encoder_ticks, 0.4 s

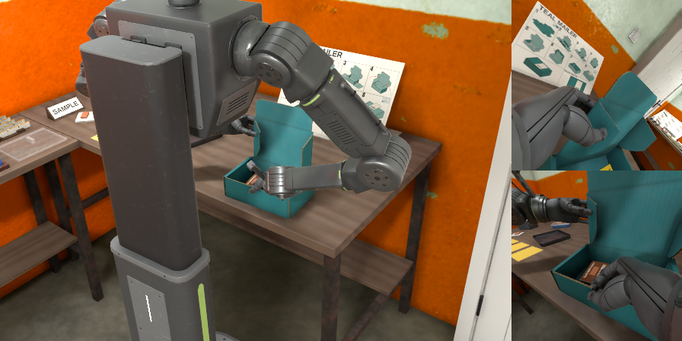R joints 26 40 -99 108 141 34 -43, 274 18 55, -11 69 -72, 99 16 0, 0, tips 14 35 103, 18 45 104, 2 44 104, -11 42 102, -23 44 92. L joints 19 52 -67 96 15 24 108, 404 85 163, -11 -98 -18, -99 11 0, 20, tips 10 -25 103, 18 -58 105, 4 -58 104, -11 -55 102, -23 -57 92. Torso joints 841. Base. Camera -758 -733 879, 70 50 -51, 56 -82 -3
2347,2502,923,3280,3654,2436,1562,0,14,35,103,18,45,104,2,44,104,-11,42,102,-23,44,92,2260,2639,1291,3140,2216,2319,3279,20,10,-25,103,18,-58,105,4,-58,104,-11,-55,102,-23,-57,92,841,0,0,2048

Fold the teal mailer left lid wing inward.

2343,2498,923,3271,3653,2435,1565,0,13,59,90,16,35,98,3,36,100,-9,38,100,-23,44,92,2222,2627,1335,3152,2240,2288,3245,3,13,-30,102,18,-56,104,4,-57,104,-11,-54,102,-23,-56,92,840,0,0,2048
